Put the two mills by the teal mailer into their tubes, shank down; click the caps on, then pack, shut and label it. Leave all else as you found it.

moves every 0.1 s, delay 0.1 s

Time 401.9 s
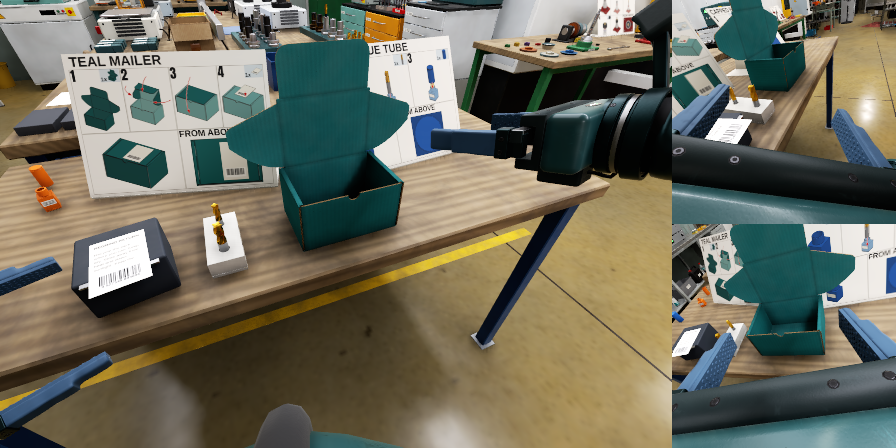C541 R538536336442529576581509558110e631537254 L435567297570508571564538433110e422613208

hold
R500499500
R499497502501500502500
R498493505502500504500
R496488508503500507500
R495482511504500510500
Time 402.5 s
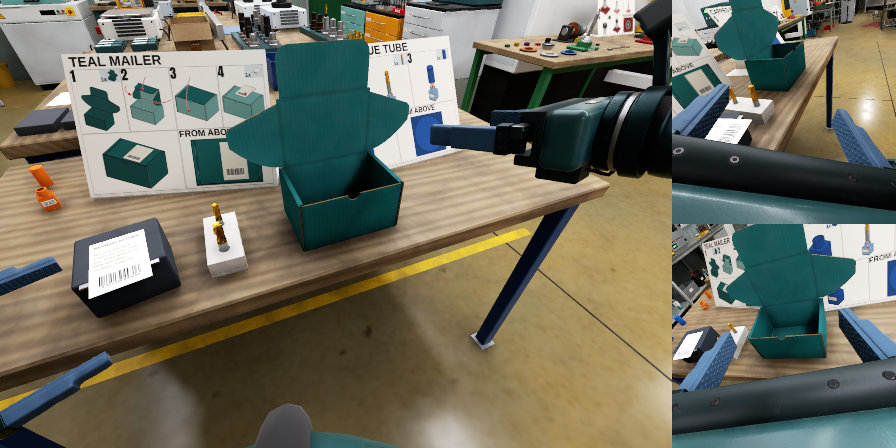C541 R538535337441526577581510558110e631537255 L435567297570508571564538433110e422613208

R494477514505499513500
R492473515506498515500
R490469515507497517500e495512520
R488467514508495518500e492511522
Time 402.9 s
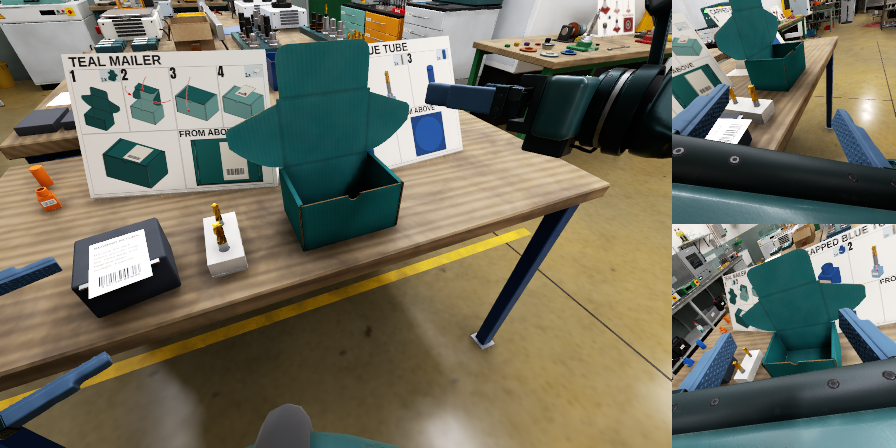C541 R535525343437510577577520561110e630542261 L435567297570508571564538433110e422613208

R485465513508492519500e490511525
R483466511508490519500e488511527
R479466507508488519500e487513529
R475469503507485517500e484513531
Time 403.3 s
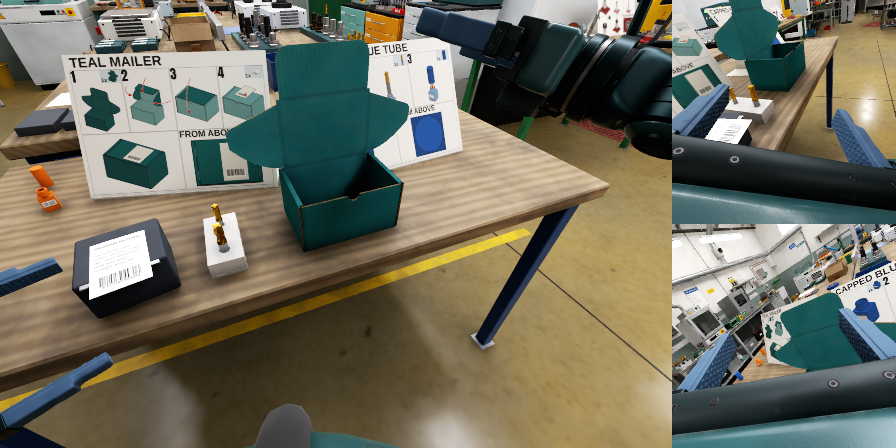C541 R529511348430483569563531571110e626547271 L435567297570508571564538433110e423613208

R469472499507482515500e480511534
R465477495506479512500
R458485491505477508500
R453492487504476503500e471505535
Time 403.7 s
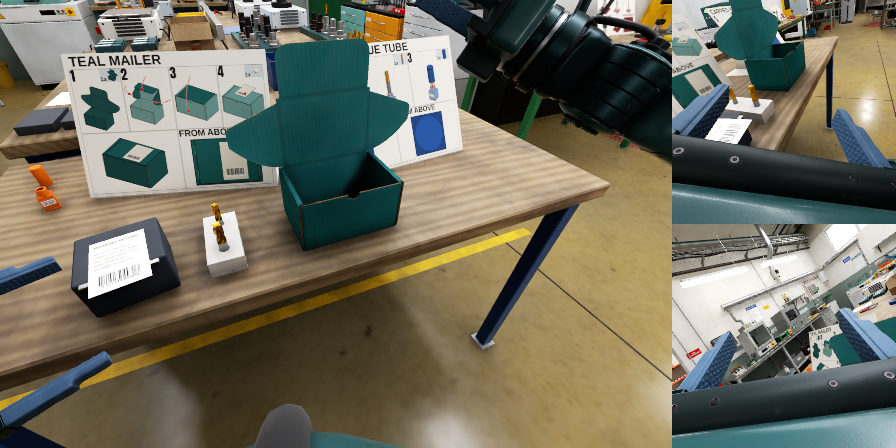C541 R517499348421461547535535587110e618551285 L435567297570508571564538433110e422613208

R448501484502475497500e467502535
R444512481501474491500e464499534
R441523480499475486500e462496532
R441531480498478481500e461492529
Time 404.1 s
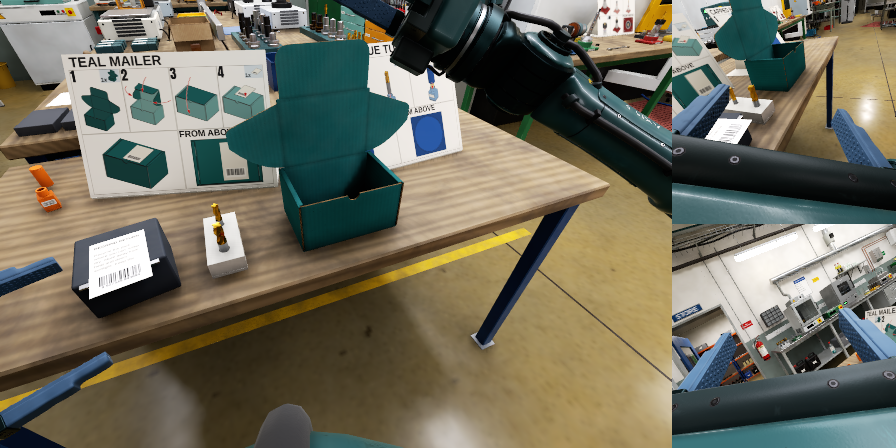C541 R496499342408462514502531595110e605552300 L435567297570508571564538433110e422613208

R442540481497481476500e461489526
R445547484497485472500e458486524
R450552488497489469500e459485520
R456555493497494466500e458482517
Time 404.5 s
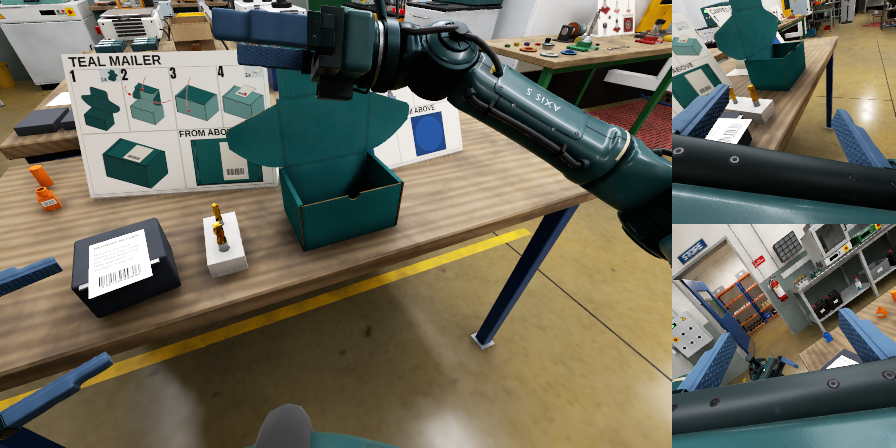C541 R468517334401499486486538591110e583546314 L435567297570508571564538433110e422613208

R463557499497499465500e457482514
R470555505499504465500e458482511
R478551510501508466500e461481507
R484545514503512468500e463481504 Le500500500
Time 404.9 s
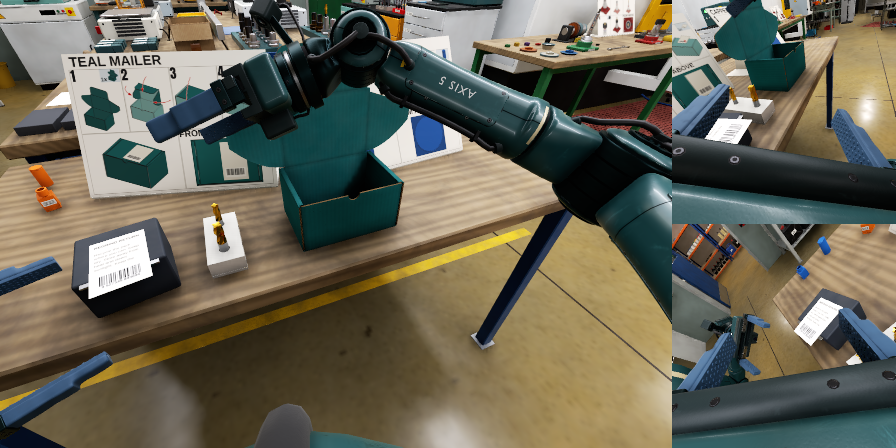C541 R455538334410540483503545589110e570541318 L435567297570508571564538433110e422613208

R490538518504515470500e463482502
R495530520506517474500e467484500
R499524521507518478500e470486499
R501517521508518481500e474486497
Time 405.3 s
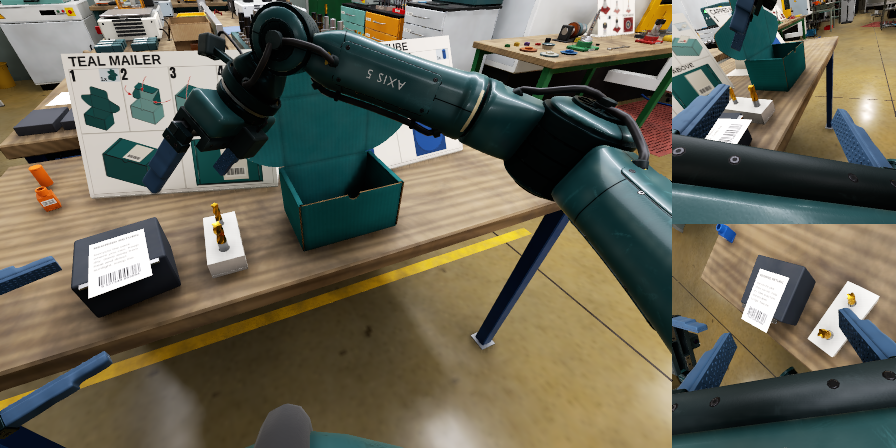C541 R449555341434575501538532587110e555534319 L435567297570508571564538433110e422613208

R502510519508516484500e477488496
R503506517508515487500e480490496
R503502515507513490500e485492496
R503502512506510493500e488494497
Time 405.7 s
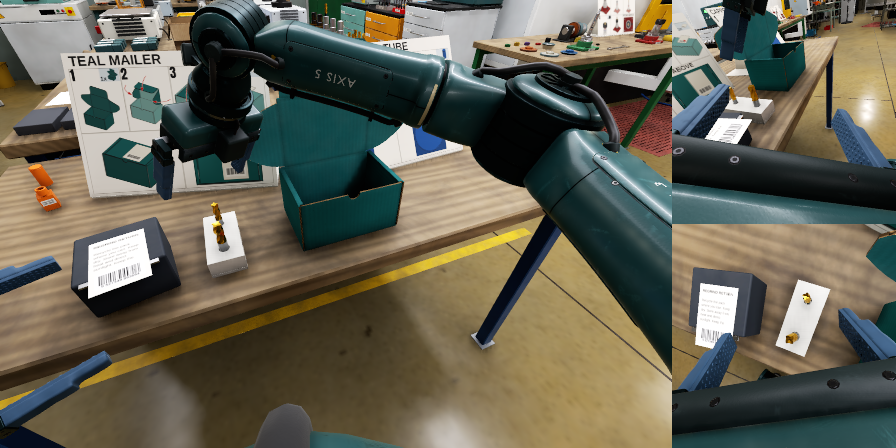C541 R450560349457587523563511577110e545529318 L435567297570508571564538433110e422613208

R502500508505507495500e490497498
R502499504503505497500
hold
R500500501
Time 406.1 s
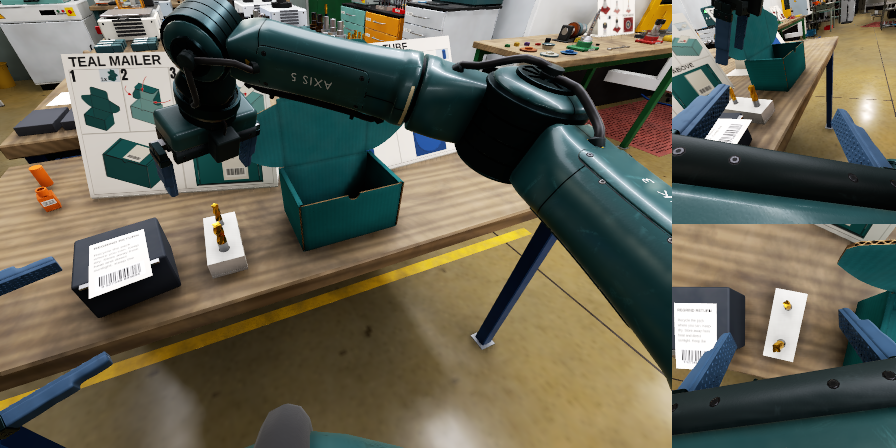C541 R451561353467588534572501569110e540528317 L435567297570508571564538433110e422613208

hold
hold
R497507502500500500484 L498497508498498500495
R493515506500500500460 L495494517495496500486
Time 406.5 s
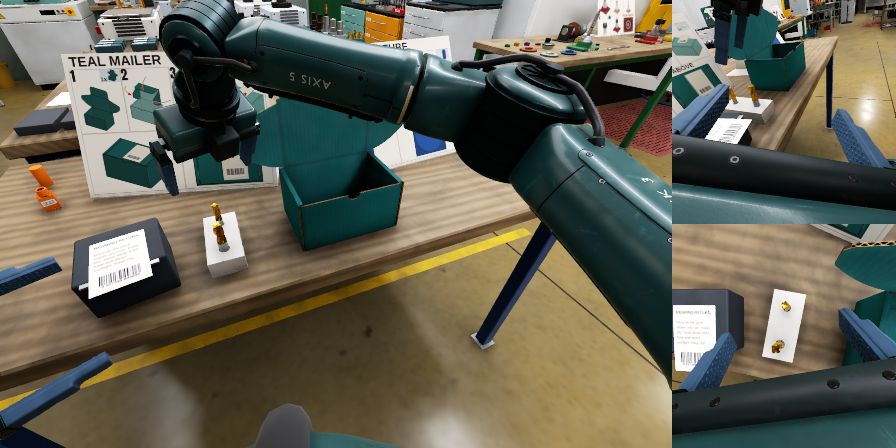C541 R451561353468588534573500569110e540527317 L435567297570508571564538433110e422613208

R488526512501500500460 L491492527492493501500
R485534515501499500460 L489490533489491501487
R486539515500499500460 L489489534487490501500
R488537513500500500460 L489490532486489500492e462483534
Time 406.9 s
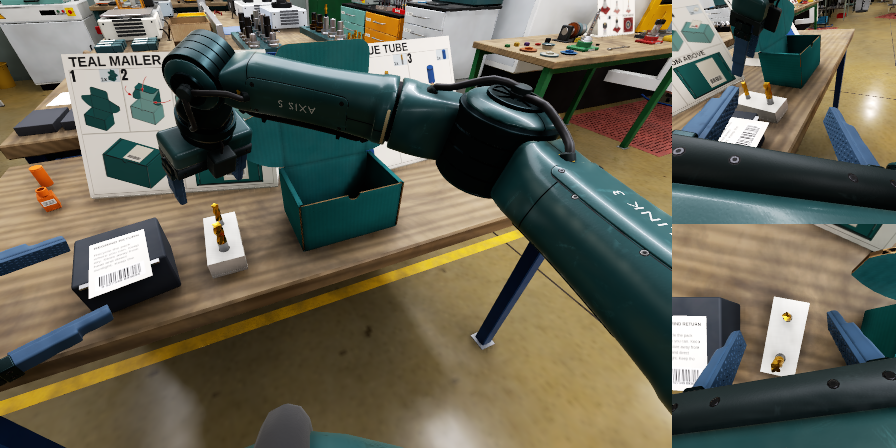C541 R447571357468588534572500569083e535533317 L432564307563517576569532435088e410611217

R493530507501500500460 L490492527486488501500e466481533
R497522502501500500460 L491494524485488501493e468478532
R500512500500500500460 L491494521485488501500
R500504500500500500460 L492494519486489501494
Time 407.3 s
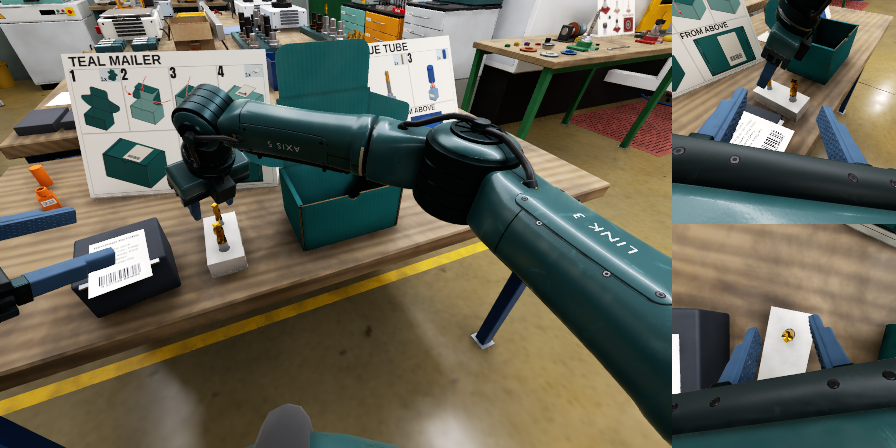C541 R443584361468588534572499569047e531539316 L428560319550534580579520442073e395603231

R500500500500500501462 L492496517486489501500
L493497515486489501494
L493497513486488501500
L493497511486488501494
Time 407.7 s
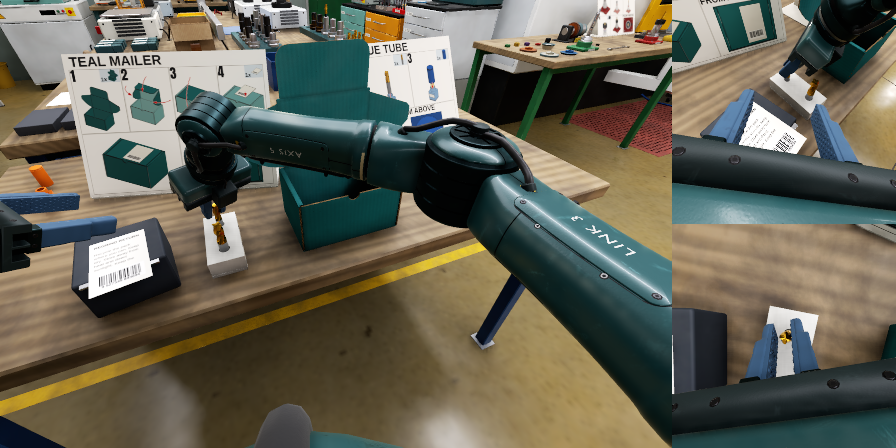C541 R443585361467588534572500569012e532540316 L424559326536551578587511452061e385591244

L494497509486489501500
L495498508486489501495
L495498507486489501500
L495498506486489501495e494471522
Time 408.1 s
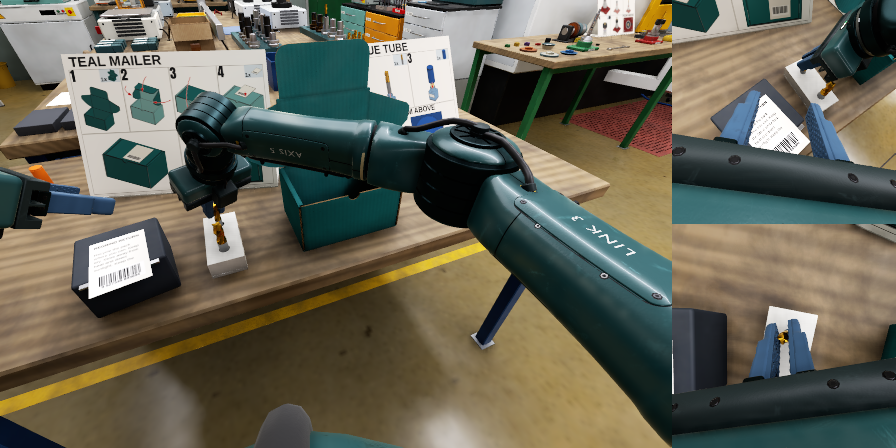C541 R443585361467588534572500569011e532540316 L422558331522567571594504466050e380579255

L495498506486489501500e494467520
L495498505486489501496e496470518
L496498504487490501500e499474517
L497498503489492501500e500477514
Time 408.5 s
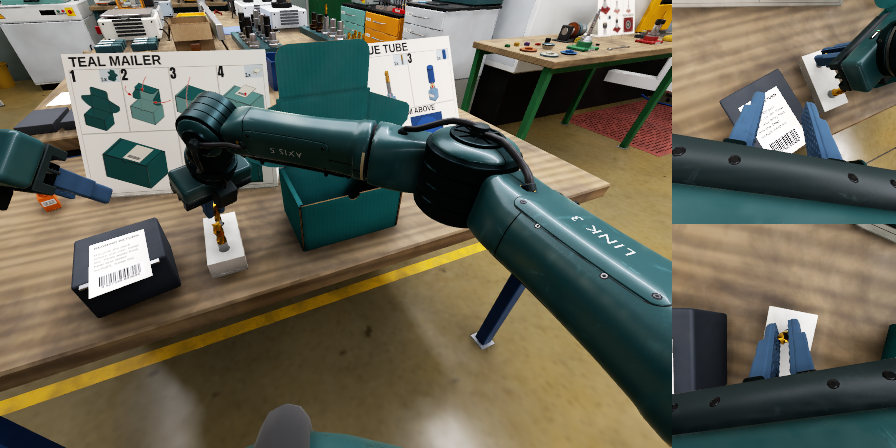C541 R443585361467588534572500569011e532540316 L419557333510581558598500482041e378567264

L498499502493495501500
hold
hold
hold
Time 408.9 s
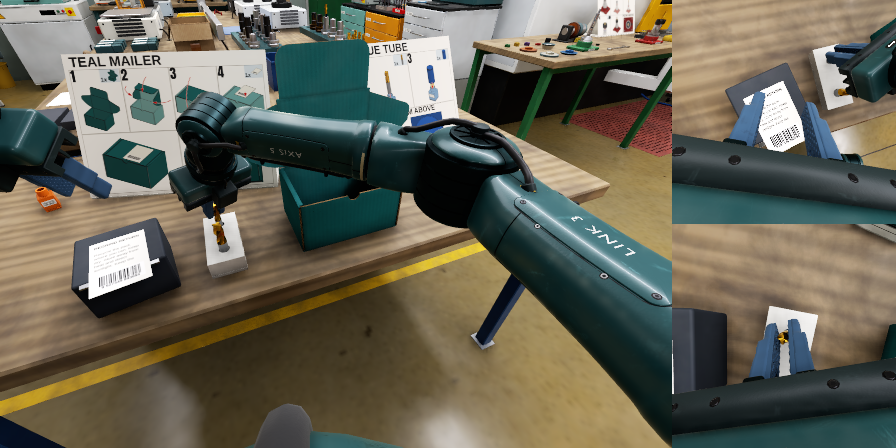C541 R443585361467588534572500569011e531540316 L418557334505587549600500490041e379561268

R500492500
R500483500
R500473500
R501468500 L501501501
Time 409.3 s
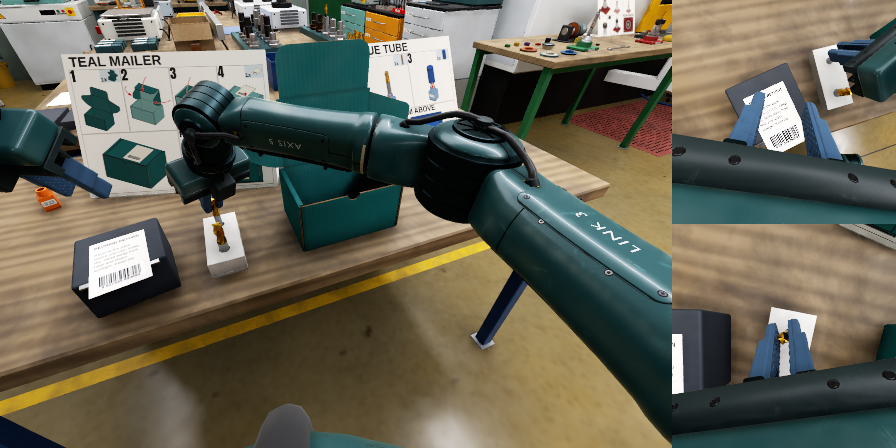C541 R443580361467588534572500569011e531538316 L418557334505587550600500490041e379561268

R510466498500503500500 L506503502e498497499
R521466496500506499500 L513507504e498492501
R533468494500509500500 L523511506499499500500e501490506
R541472492500510500500 L532515509e505489512
